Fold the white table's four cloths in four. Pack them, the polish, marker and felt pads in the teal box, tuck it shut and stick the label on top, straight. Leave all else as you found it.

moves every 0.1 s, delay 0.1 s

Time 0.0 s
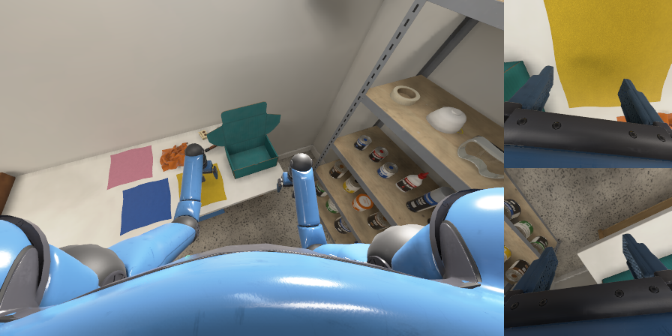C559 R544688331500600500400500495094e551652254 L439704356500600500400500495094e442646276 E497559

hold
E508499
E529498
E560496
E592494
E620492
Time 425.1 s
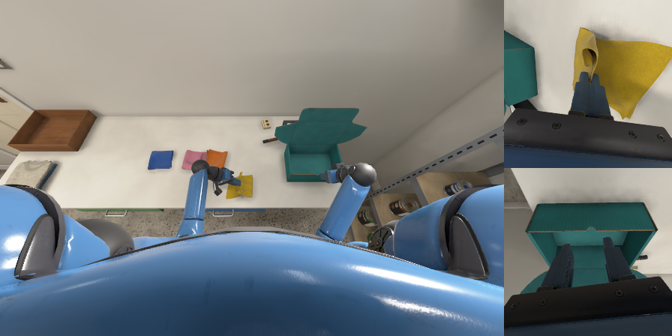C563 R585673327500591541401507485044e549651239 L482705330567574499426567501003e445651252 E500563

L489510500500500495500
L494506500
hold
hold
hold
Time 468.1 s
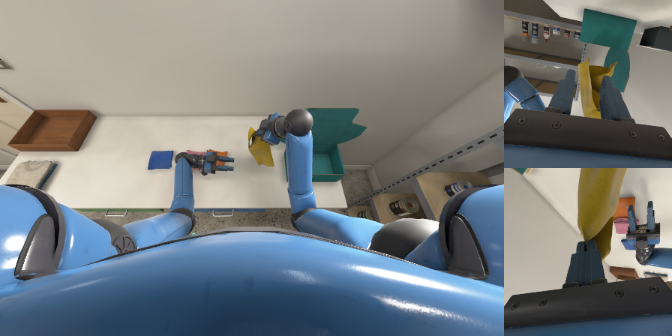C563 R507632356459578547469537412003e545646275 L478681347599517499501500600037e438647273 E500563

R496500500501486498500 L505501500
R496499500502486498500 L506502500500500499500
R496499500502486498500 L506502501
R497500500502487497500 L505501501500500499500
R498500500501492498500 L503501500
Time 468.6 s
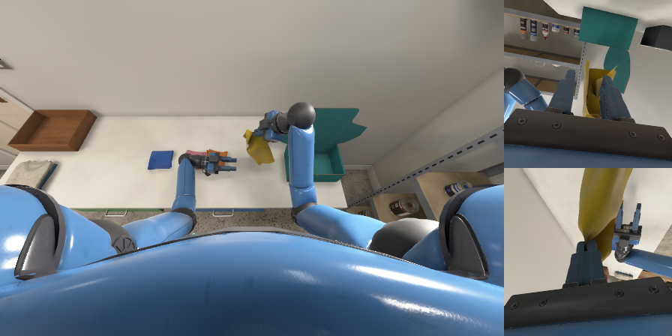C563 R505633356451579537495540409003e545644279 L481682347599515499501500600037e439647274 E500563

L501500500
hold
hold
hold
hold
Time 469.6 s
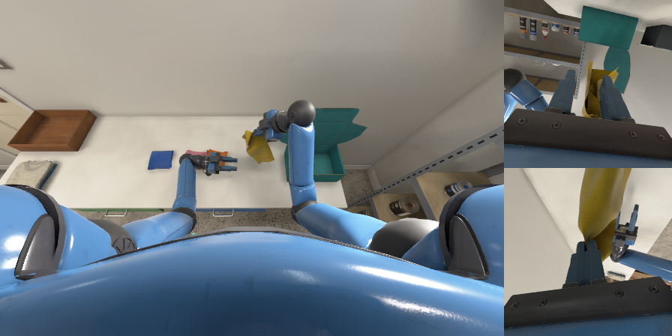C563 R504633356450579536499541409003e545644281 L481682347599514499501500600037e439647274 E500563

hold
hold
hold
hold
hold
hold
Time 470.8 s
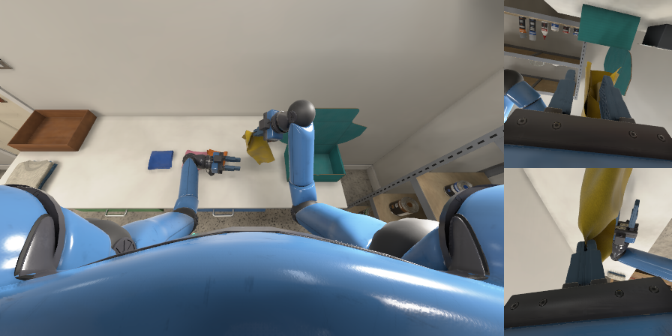C563 R504633356450579536499541409003e545644281 L487682348599514499501500600037e441647274 E500563

L525498502
L522498502
L520499501
L518499501
L516499500
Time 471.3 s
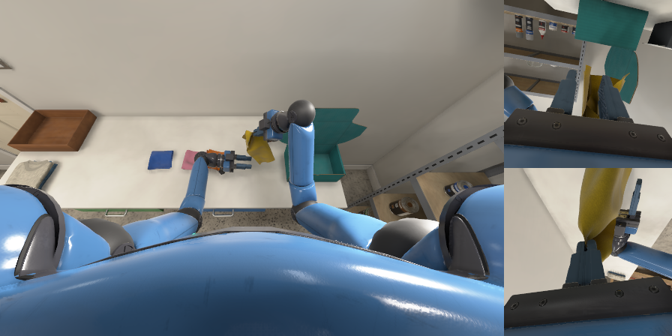C563 R504633356450579536499541409003e545644281 L500681349599514499501500600034e444647274 E500563

L515499500500500500497
L514500500500500500497
L513500500
L512500499
L511500500
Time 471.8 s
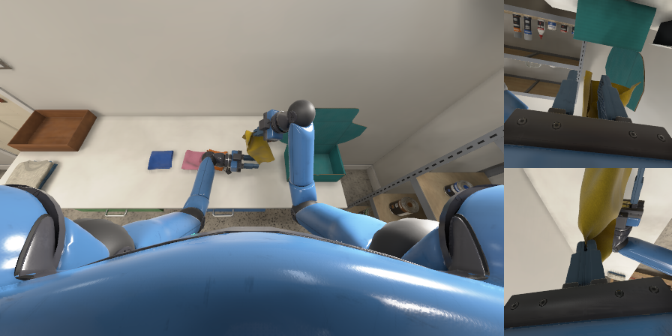C563 R504633356450579536499541409003e545644281 L509680349599514499501500600031e446647274 E500563

L509499500
L507499500
hold
hold
hold
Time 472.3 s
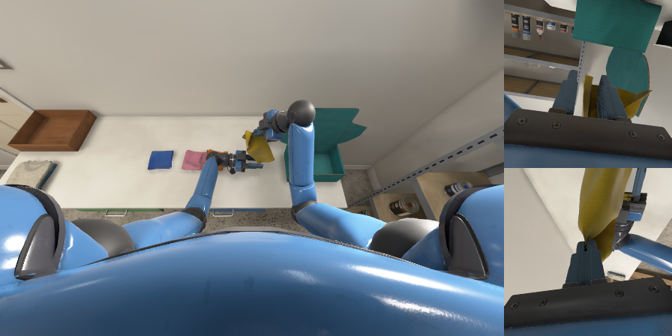C563 R504633356450579536499541409003e545644281 L513680349599514499501500600031e447647274 E500563

L500500500500500500489
hold
hold
hold
hold
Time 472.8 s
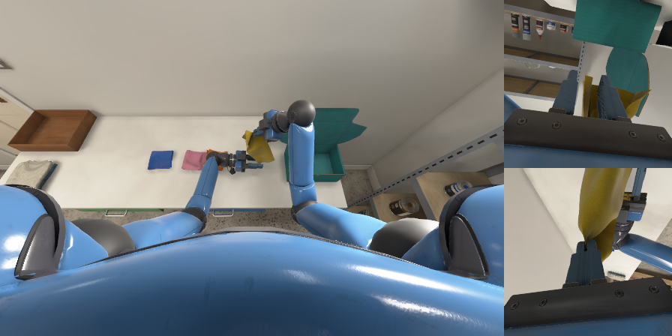C563 R504633356450579536499541409003e545644281 L513681349599514499501500600024e447647274 E500563

hold
L500499499500500500490
hold
L500500500
hold
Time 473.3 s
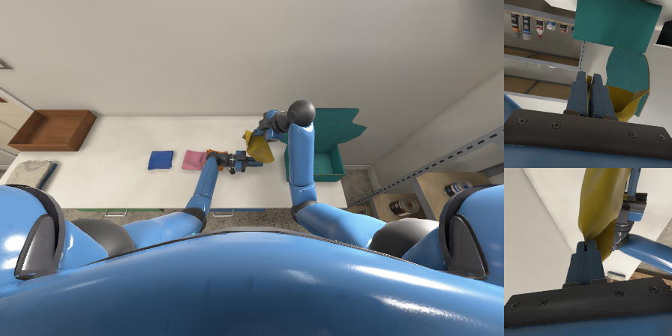C563 R504633356450579536499541409003e545644281 L513680349599514499501500600010e447647274 E500563

L500500500501500500495
L500500500500500500495
hold
hold
hold
L500499499500500500490
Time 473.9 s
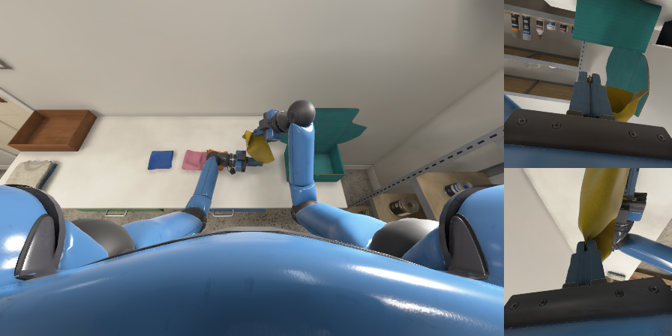C563 R504633356450579536499541409003e545644281 L513681349599514499501500600006e447647274 E500563

hold
L500500500
hold
hold
hold
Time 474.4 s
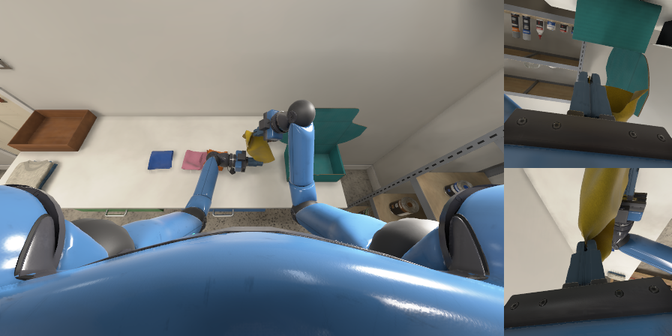C563 R504633356450579536499541409003e545644281 L513680349599514499501500600005e447647274 E500563

hold
hold
hold
hold
hold
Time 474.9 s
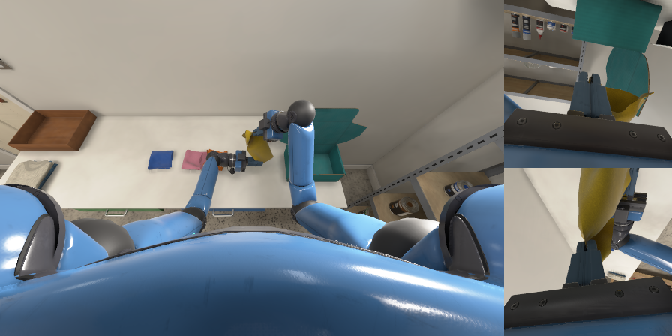C563 R504633356450579536499541409003e545644281 L513680349599514499501500600005e447647274 E500563

hold
hold
hold
hold
hold
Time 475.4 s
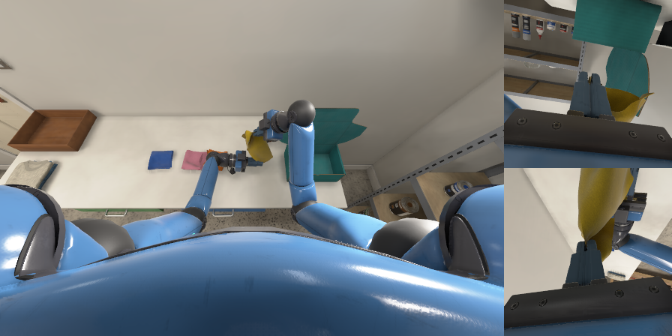C563 R504633356450579536499541409003e545644281 L513680349599514499501500600005e447647274 E500563

hold
hold
hold
hold
hold
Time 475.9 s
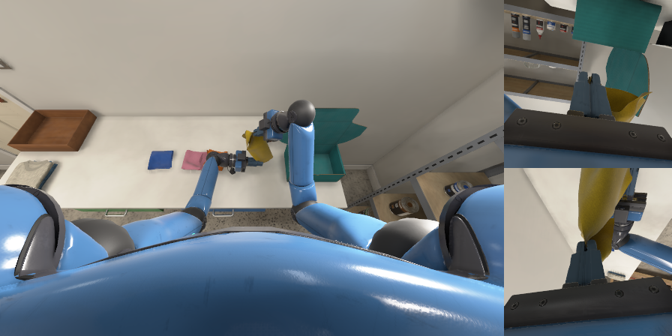C563 R504633356450579536499541409003e545644281 L513680349599514499501500600005e447647274 E500563

hold
hold
hold
hold
hold
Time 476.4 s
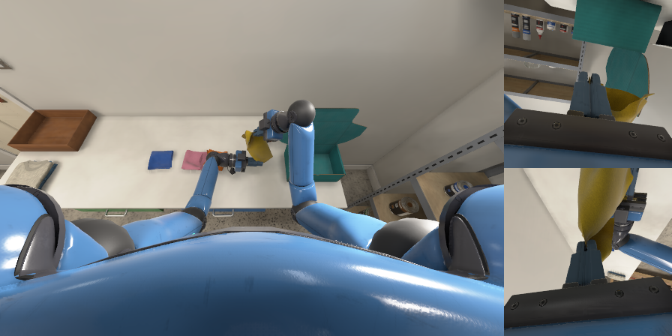C563 R504633356450579536499541409003e545644281 L513680349599514499501500600005e447647274 E500563

hold
hold
hold
hold
hold
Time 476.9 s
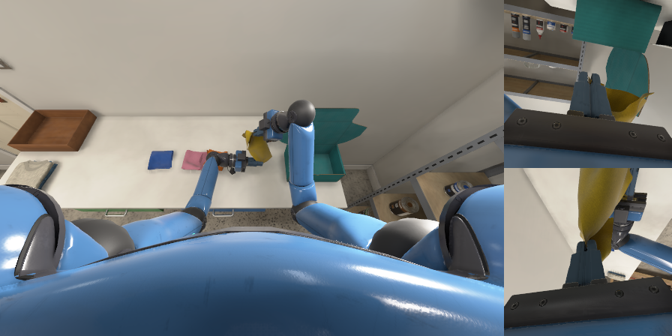C563 R504633356450579536499541409003e545644281 L513680349599514499501500600005e447647274 E500563

hold
hold
hold
hold
hold
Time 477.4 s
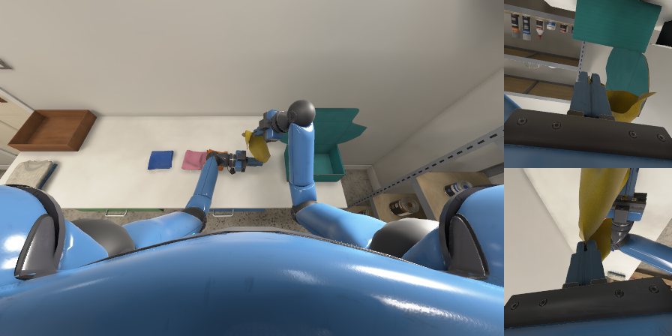C563 R504633356450579536499541409003e545644281 L513680349599514499501500600005e447647274 E500563

hold
hold
hold
hold
hold
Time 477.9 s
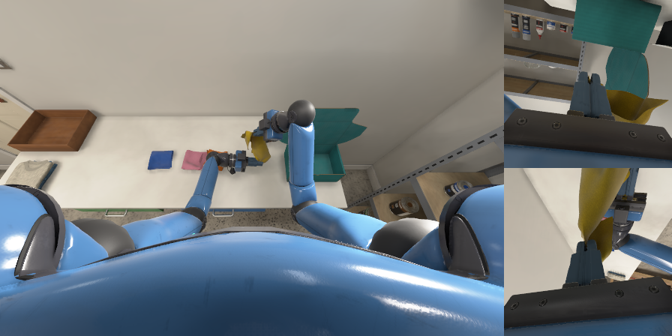C563 R504633356450579536499541409003e545644281 L513680349599514499501500600005e447647274 E500563

R503501499 L489499500502500502500
R505503499499500501500 L478498500503500505500
R506503499 L475497500503500506500
R506503499499499501500 L476496500503500505500
R507504499499499501500 L477495500503500505500
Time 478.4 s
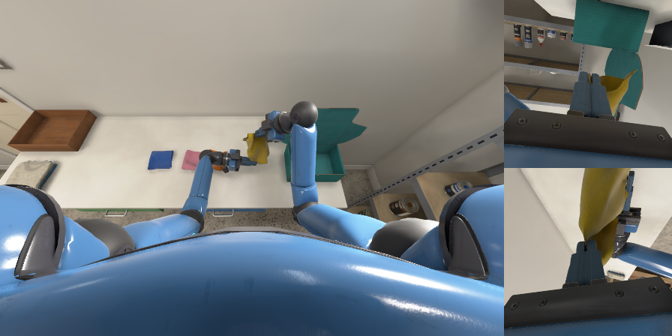C563 R506634355449579535499540408003e546644280 L504680349598521500501496600005e446648272 E500563

R507504499499500501500 L478494500502500506500
R507504499499500501500 L480493501502500506500
R507505499499499501500 L481492501503500506500
R507505499499499501500 L482491501504499506500
R507504499498500502500 L482490500504499507500
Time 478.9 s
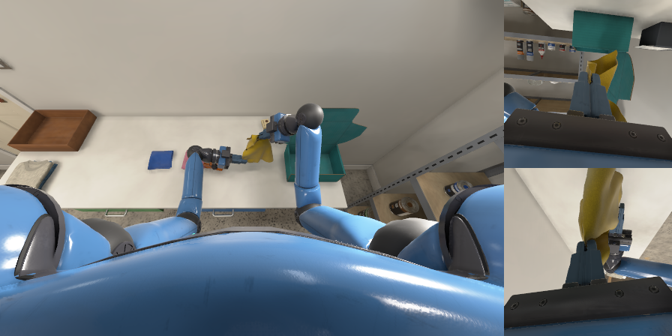C563 R510637355447579532499538407003e548645278 L492676350595532502501491600005e443648269 E500563

R508505499 L482487501504499507500
R509505499499499501500 L483485501504499507500
R510505499499499501500 L483483501504498507500
R509506498498500501500 L484481501504499508500
R509506498498500502500 L485480501504499508500
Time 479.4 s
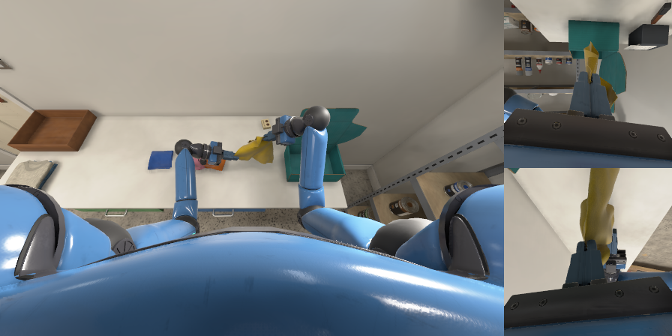C563 R515639354445578530499535406003e551646277 L483668350589544508500483599005e442649267 E500563

R508506499498499502500 L485479501504499507500
R507506499 L487479501504499507500
R506507499499500501500 L489479502504499507500
R505508499499500501500 L491480501504499507500
R504508499498499501500 L492480501504499507500
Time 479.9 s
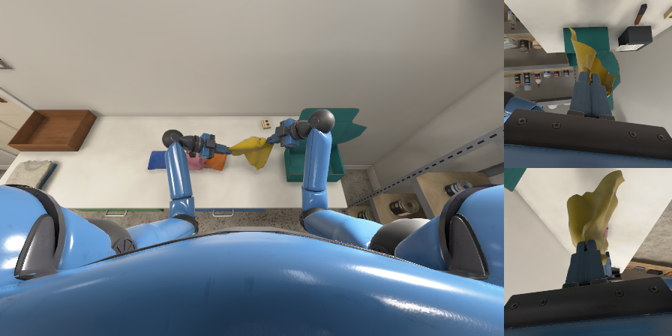C563 R518643354442577527499532405003e552646274 L476656351582556514501475597005e441648268 E500563

R502509499497499502500 L494480501504498507500
R500510499497500502500 L495480501505498506500
R499512498497500502500 L495480501505498506500
R498513498497499502500 L495480501504497506500
R496514499497499502500 L495479501504497506500
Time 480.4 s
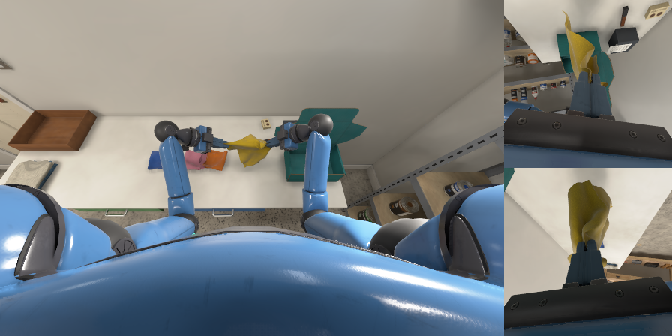C563 R518649353438575522499527404003e553647272 L473646351573564522501467594005e441648270 E500563

R496516499496500502500 L496478501505498506500
R495517499496500502500 L496478501505498506500
R495517499496500502500 L496479501504498506500
R498512499 L496486501503499503500
hold
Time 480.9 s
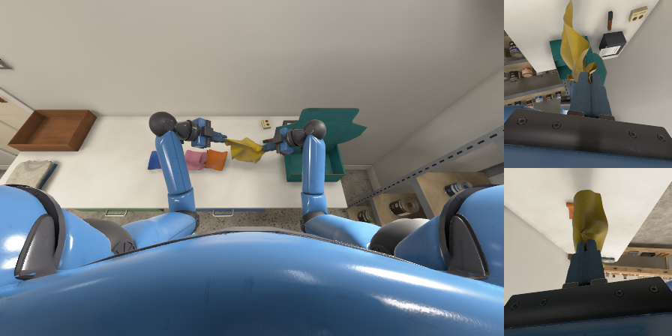C563 R513656352432571516499521402003e553648270 L473636352564570530501460592005e442647274 E500563

hold
hold
hold
R505504500500500497513
R505505500
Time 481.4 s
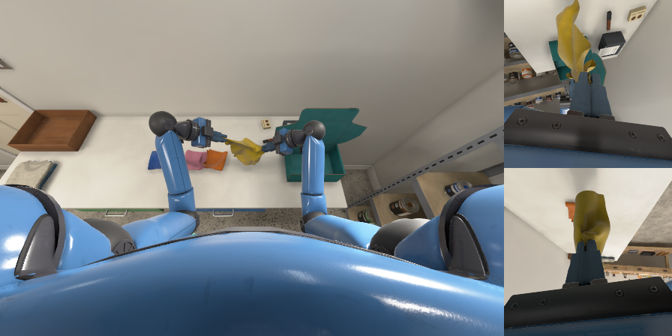C563 R513657352432571516499521402003e553648270 L473636352564570530501460591005e442647274 E500563

R505505500499500498528
R505506500
R504506500500500498526 L496495500
R502505499499500501500 L500497500501500501500
R503506498497500505503 L501497500501499502500
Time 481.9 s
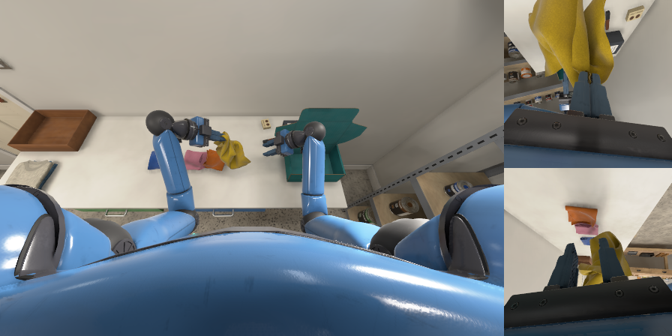C563 R514659352432572516499521402032e553648270 L471635352565570531501459591005e441647275 E500563

R508507498496499507500 L503494500501499502500
R513509498496499507500 L503491500502499502500
R516512498496499507500 L504489500502499502500
R519515497496499507505 L504487500502499502500
R522517497496499507500 L504484500502499502500
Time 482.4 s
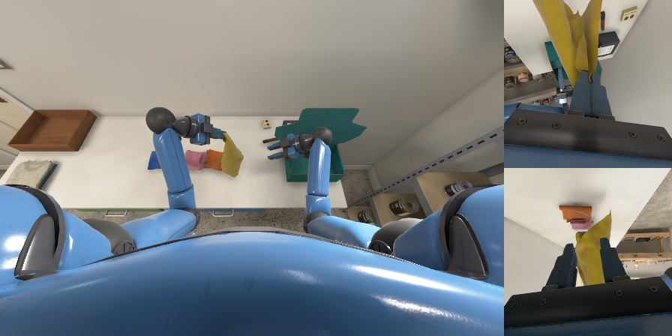C563 R520665351423563509499513401040e555648269 L473630352561571534501456590005e442646276 E500563

R522516497496499507500 L505485500502499501500
R514510498 L503491500
hold
R500500500500500500500 L500499500
R499499500
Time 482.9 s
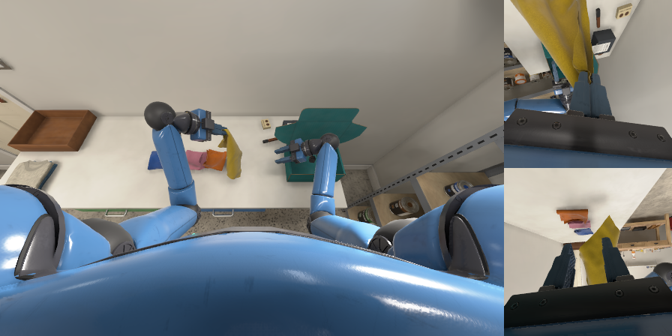C563 R528670350418557506499509400041e558648269 L474625352560572537500454589005e442645280 E500563

hold
hold
hold
hold
hold
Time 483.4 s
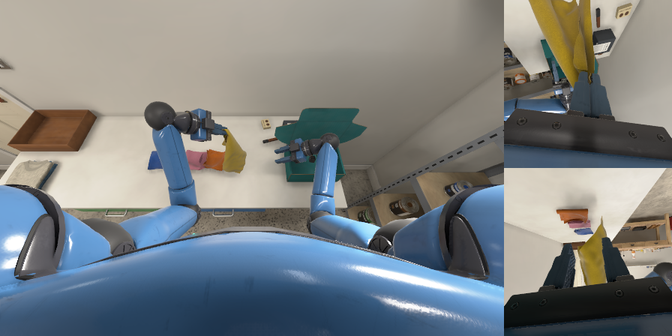C563 R528670350418557506499509400041e558648270 L474625352560571537500454589005e442645280 E500563

hold
hold
hold
hold
hold
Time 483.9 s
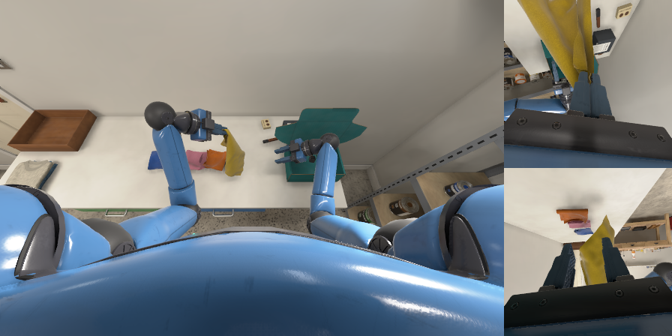C563 R528670350418557506499509400041e558648270 L474625352560571537500454589005e443645280 E500563

hold
hold
hold
hold
hold
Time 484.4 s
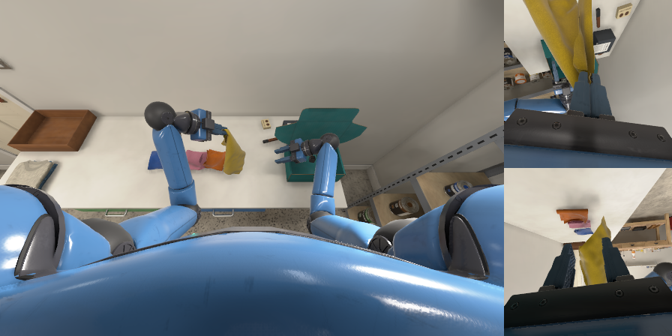C563 R528670350418557506499509400041e558648270 L474625352560571537500454589005e443645280 E500563

hold
hold
hold
hold
hold
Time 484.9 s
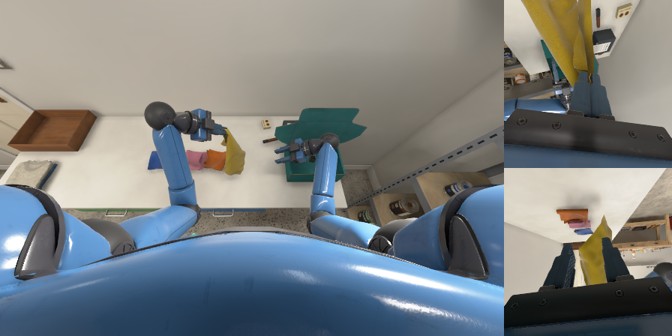C563 R528670350418557506499509400041e558648270 L474625352560571537500454589005e443645280 E500563

hold
hold
hold
hold
hold
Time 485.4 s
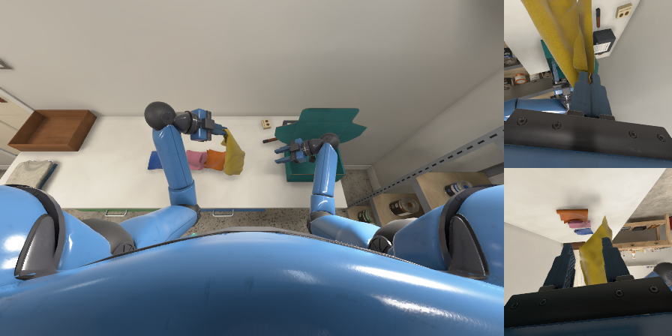C563 R528670350418557506499509400041e558648270 L474625352560571537500454589005e443645280 E500563

hold
hold
hold
hold
hold
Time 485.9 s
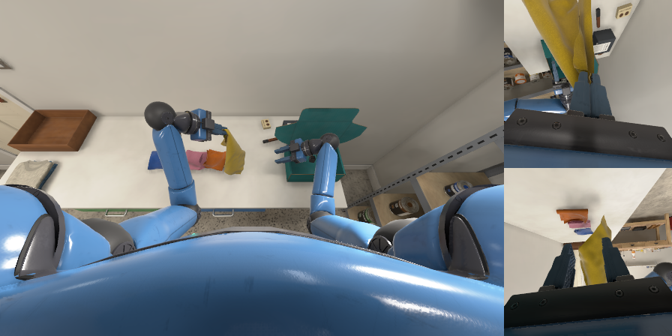C563 R528670350418557506499509400041e558648270 L474625352560571537500454589005e443645280 E500563

hold
hold
hold
hold
hold
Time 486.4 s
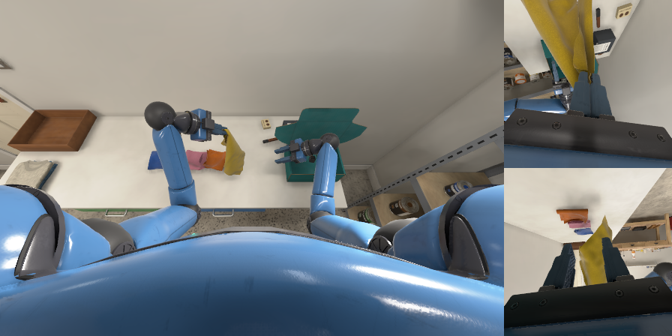C563 R528670350418557506499509400041e558648270 L474625352560571537500454589005e443645280 E500563

hold
hold
hold
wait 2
L500500499492492495500
L500499499484484489500
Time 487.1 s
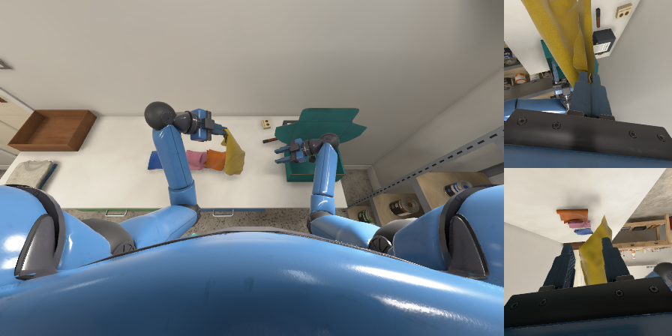C563 R528670350418557506499509400041e558648270 L474625352560571536498456590005e443645280 E500563

L500499499481481486500
L500499499480481486500
L501500499481481486500
L501500499481481487500
L501500499481481487500
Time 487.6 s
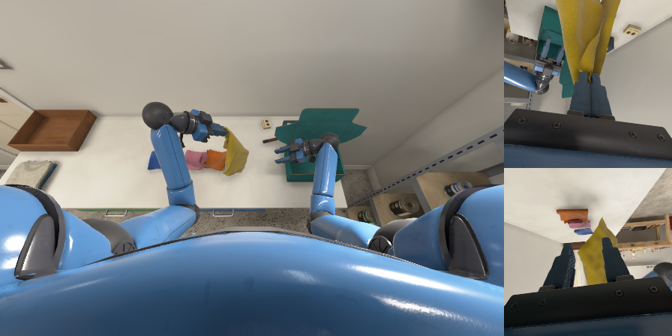C563 R528670350418557506499509400041e558648269 L475625352565568533458495591005e442645280 E500563

L501500500481481486500
L501500500481480486500
L500500500481480486500
L501500500481481486500
L501500500481481486500
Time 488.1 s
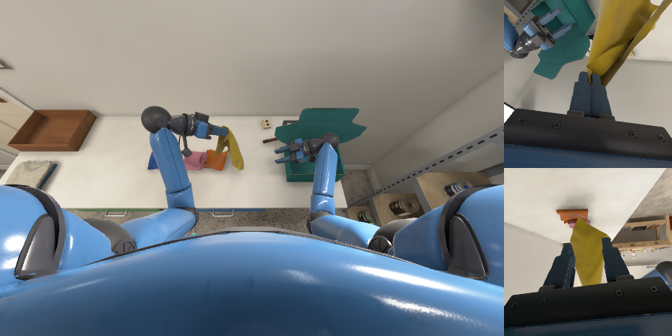C563 R528670350418557506499509400041e558648270 L475625352570563534433539563005e441646277 E500563

L501500500481481486500
L501500500481481486500
L501500500480483486500
L501500499479486486500
L501500500478487485500
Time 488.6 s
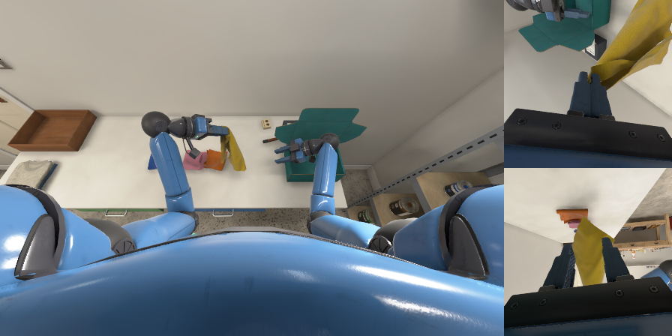C563 R528670350418557506499509400041e558648270 L476626352574558536434573518005e441647274 E500563

L501500500478487485500
L501501500478487485500
L501501500478486485500
L501500500478486486500
L502500500479488487500
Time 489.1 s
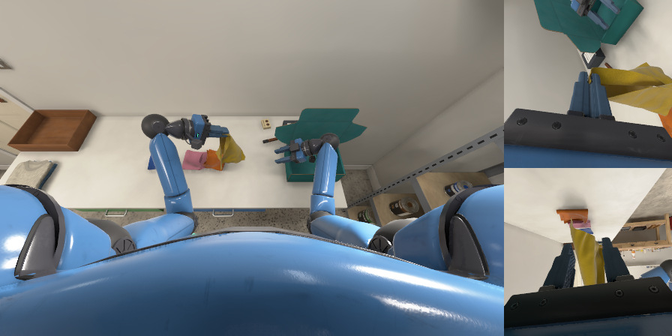C563 R528670350418557506499509400041e558648270 L476626352580550533459586469005e440647272 E500563

L501500500487493491500
hold
hold
hold
hold
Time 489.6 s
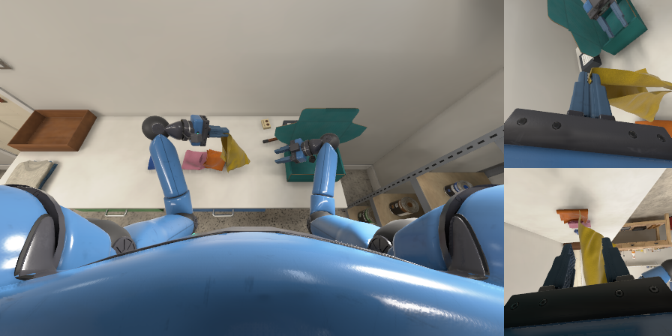C563 R528670350418557506499509400041e558648270 L476626352582547532471583452005e440648271 E500563

L501500499498499499500
L501500499489496495500
L501500499479494491500
L501500500474493489500
L501501500473493488500
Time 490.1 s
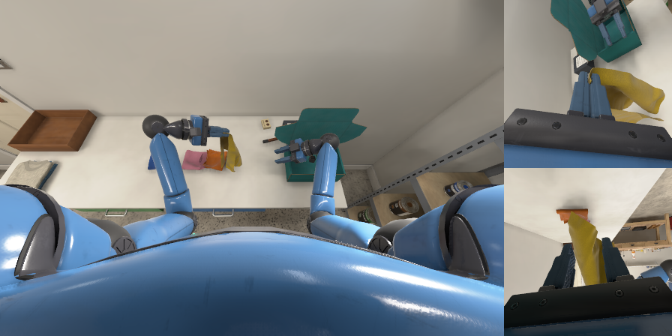C563 R528670350418557506499509400041e558648270 L477626352585546527483572433005e440647273 E500563

L501501500473493488500
L501500500473492488500
L501500499473492489500
L501499499473492488500
L501499500474492488500
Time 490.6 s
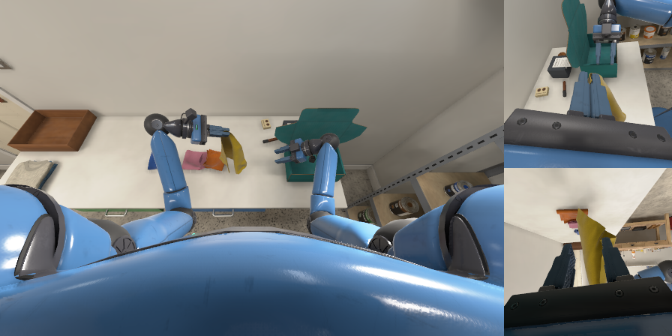C563 R528670350418557506499509400041e558648270 L478626352591538518506530405005e439646275 E500563

L501500501476493489500
L500500500485496493500
hold
L500500500499500500500
hold
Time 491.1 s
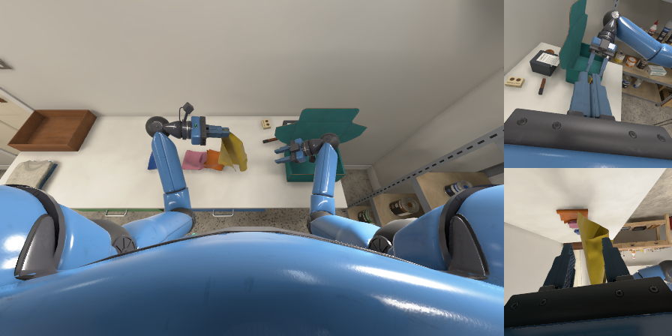C563 R528670350418557506499509400041e558648269 L478626352594530516516500401005e438647274 E500563

hold
hold
hold
hold
hold
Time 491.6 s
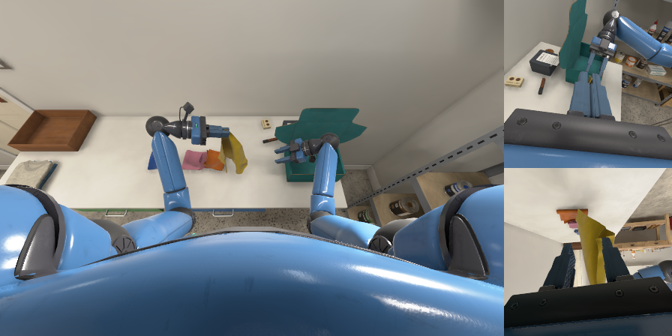C563 R528670350418557506499509400041e558648270 L478626352594531515516500401005e438646274 E500563

hold
hold
hold
hold
hold
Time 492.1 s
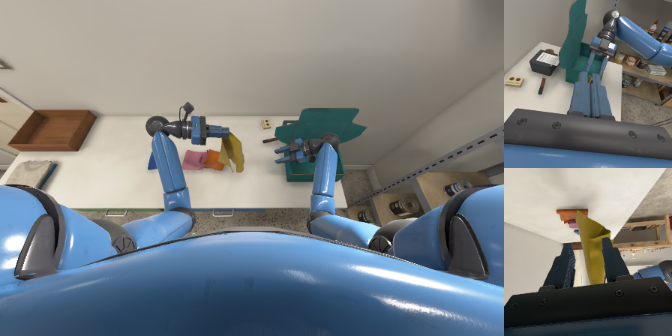C563 R528670350418557506499509400041e558648270 L478626352594531515516500401005e438646274 E500563

hold
hold
hold
hold
hold
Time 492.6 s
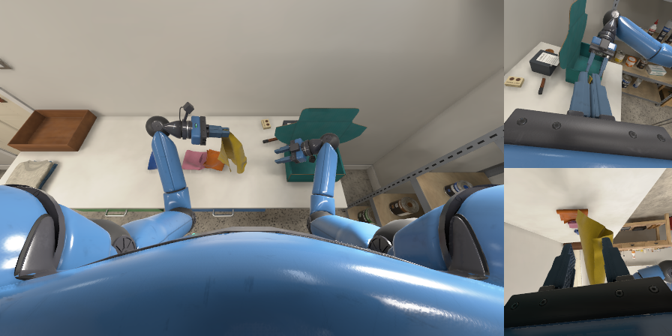C563 R528670350418557506499509400041e558648270 L478626352594531515516500401005e438646274 E500563

hold
hold
hold
hold
hold
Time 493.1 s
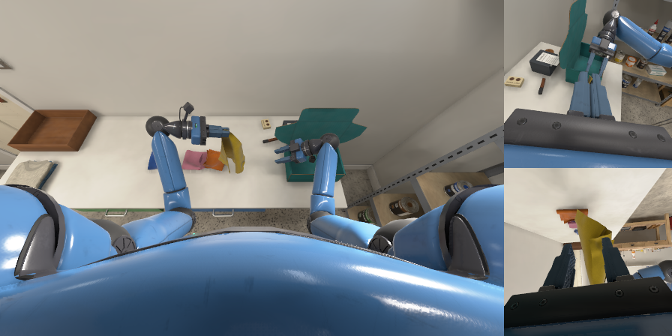C563 R528670350418557506499509400041e558648270 L478626352594531515516500401005e438646274 E500563

hold
hold
hold
hold
hold
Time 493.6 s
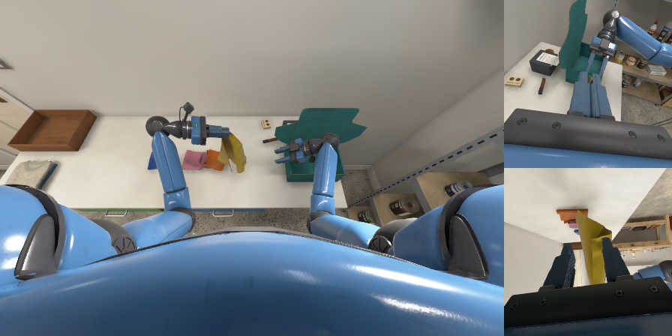C563 R528670350418557506499509400041e558648270 L478626352594531515516500401005e438646274 E500563

hold
hold
hold
hold
hold
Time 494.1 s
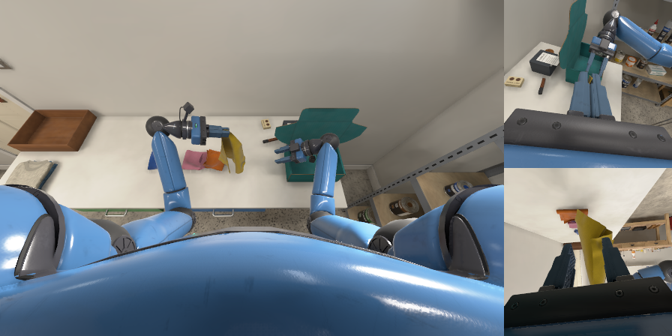C563 R528670350418557506499509400041e558648270 L478626352594531515516500401005e438646274 E500563

hold
hold
hold
hold
hold
